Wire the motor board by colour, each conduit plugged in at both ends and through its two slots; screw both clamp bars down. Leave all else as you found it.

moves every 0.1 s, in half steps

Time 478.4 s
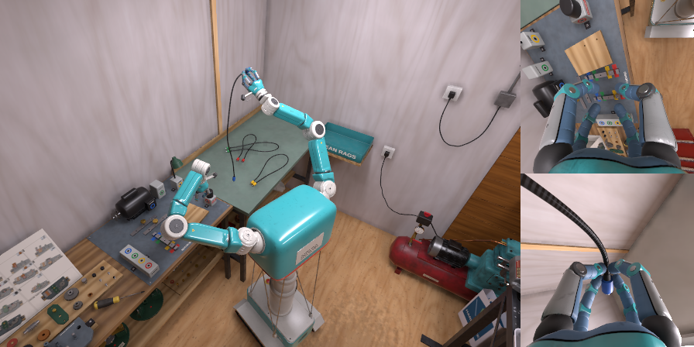C541 R487647613441450564564423500014t500490622i511500622m500517624r482500624e580712587 L432767519484597519598517492034t500524623i523500623m500476623r476500623e421741444

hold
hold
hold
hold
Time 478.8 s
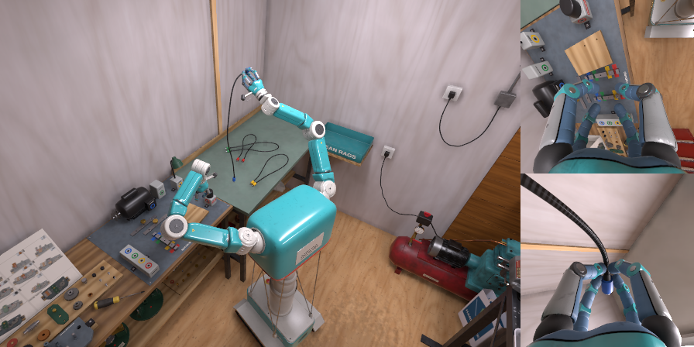C541 R487647613441450564564423500014t500490622i511500622m500517624r482500624e580712587 L432767519484597519598517492034t500524623i523500623m500476623r476500623e421741444

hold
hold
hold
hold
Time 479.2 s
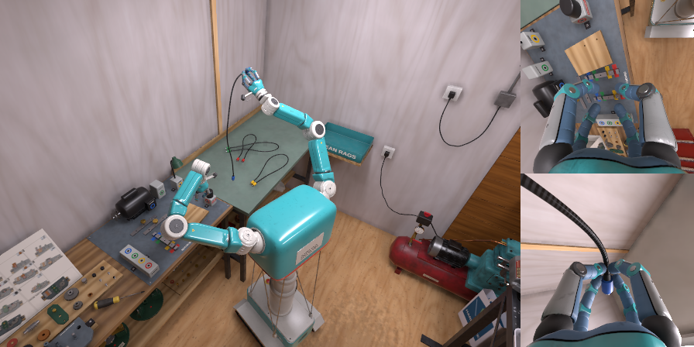C541 R487647613441450564564423500014t500490622i511500622m500517624r482500624e580712587 L432767519484597519598517492034t500524623i523500623m500476623r476500623e421741444

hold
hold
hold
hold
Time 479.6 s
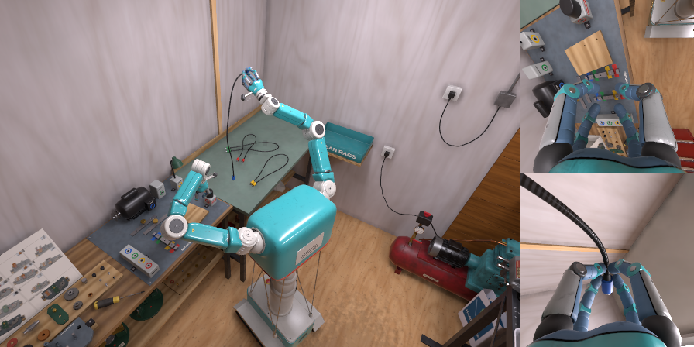C541 R487647613441450564564423500014t500490622i511500622m500517624r482500624e580712587 L432767519484597519598517492034t500524623i523500623m500476623r476500623e421741444

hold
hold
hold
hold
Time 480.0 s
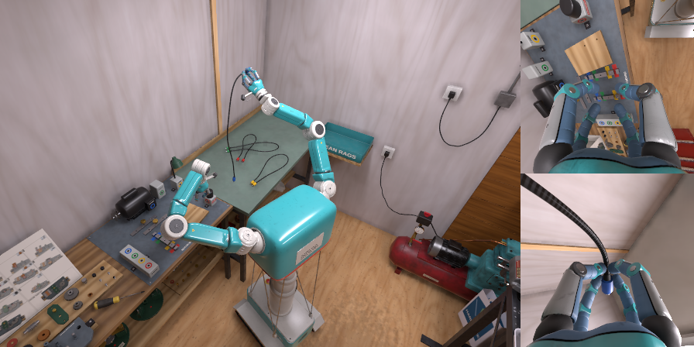C541 R487647613441450564564423500014t500490622i511500622m500517624r482500624e580712587 L432767519484597519598517492034t500524623i523500623m500476623r476500623e421741444

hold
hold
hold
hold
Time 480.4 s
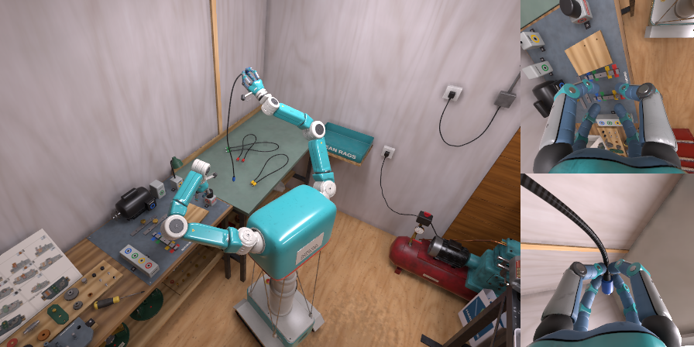C541 R487647613441450564564423500014t500490622i511500622m500517624r482500624e580712587 L432767519484597519598517492034t500524623i523500623m500476623r476500623e421741444

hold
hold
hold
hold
